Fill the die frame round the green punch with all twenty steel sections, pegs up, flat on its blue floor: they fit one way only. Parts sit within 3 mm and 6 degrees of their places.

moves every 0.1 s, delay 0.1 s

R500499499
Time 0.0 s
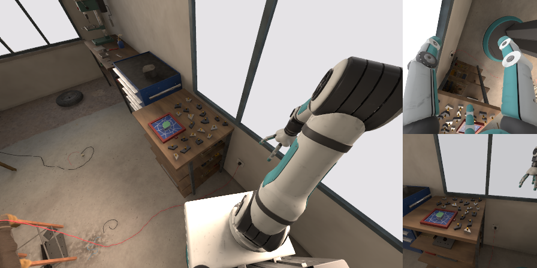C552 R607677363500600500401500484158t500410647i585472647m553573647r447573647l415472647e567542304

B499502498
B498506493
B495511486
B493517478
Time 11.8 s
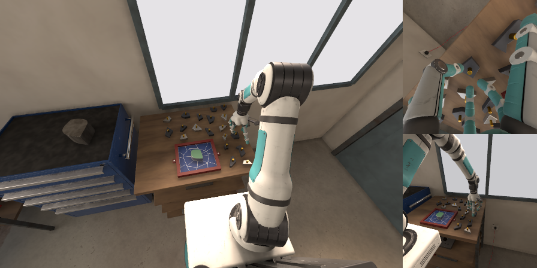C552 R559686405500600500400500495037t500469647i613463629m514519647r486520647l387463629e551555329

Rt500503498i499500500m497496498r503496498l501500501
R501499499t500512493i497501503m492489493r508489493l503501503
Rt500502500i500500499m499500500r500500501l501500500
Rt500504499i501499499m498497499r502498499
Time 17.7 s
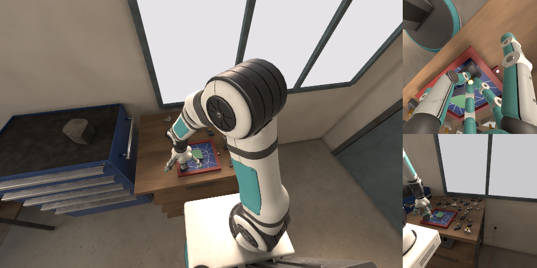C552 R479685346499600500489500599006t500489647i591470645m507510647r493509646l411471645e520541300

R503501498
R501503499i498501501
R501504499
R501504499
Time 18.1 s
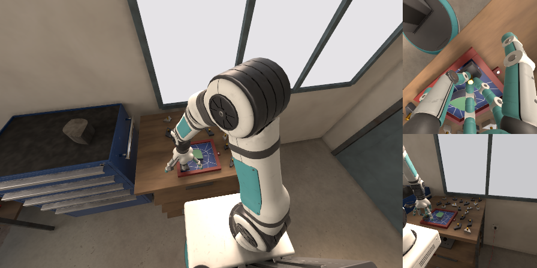C552 R480686345496600499489501599006t500489647i591470644m507510647r493509646l411471645e520541300

R501504499
R501504499
R501503499
R500503498
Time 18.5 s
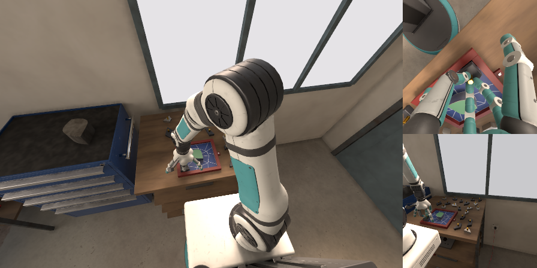C552 R480689345496600499489501599006t500489647i589471645m507510647r493509646l411471645e519542302

R500503498
R500503498
R501502499
hold
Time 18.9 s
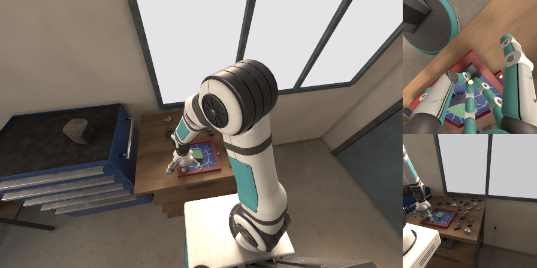C552 R480691344496600499489501599006t500489647i589471645m507510647r493509646l411471645e518542303

hold
R501500499t500514491m492487491r508491493
Rt500507496m496494496r504496497
Rt500499500m500501500r499500500
hold
Rm500501500r500501500
Rt500499500m501500500r500501500
Rt500498499m501501499r499502499
Rt500496499m502503499r498503499
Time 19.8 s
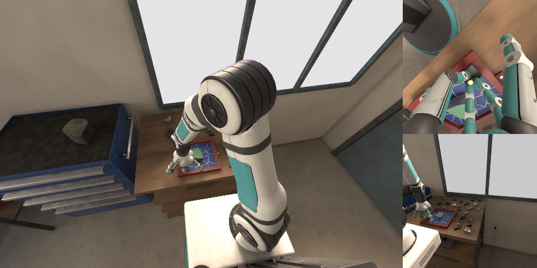C552 R480691344496600499489501599011t500487647i589471645m508512648r492510647l411471645e518543303

Rt500497500
Ri506498497m501501500r499501500l494498497
Ri513496492l487496493
Ri518494489r500500501l487495492
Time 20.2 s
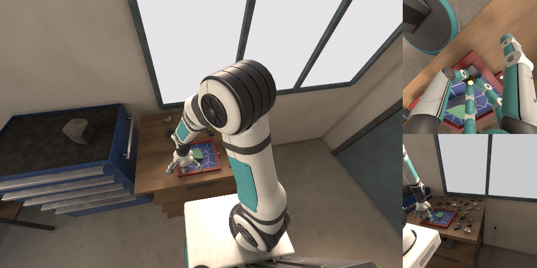C552 R480691344496600499489501599017t500484647i590471645m510514646r490513646l410471645e518543303

Ri515495490m500499500l487496491
R501494500i511496492l489496492
R501487500i506498495l490497493
R500482506l494498495
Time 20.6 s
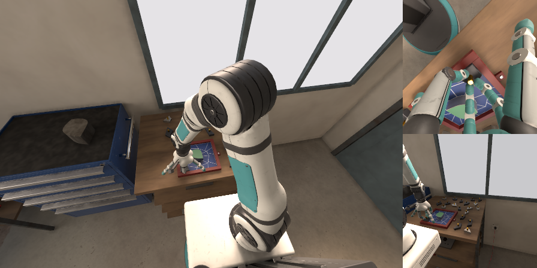C552 R480691344496600499489501599017t500483647i609465633m510513647r490513647l394466634e518542303

R499480515500501500500
R498484530500503500500i501500499l498499498
R497492543500504499500
R496498553500504499500
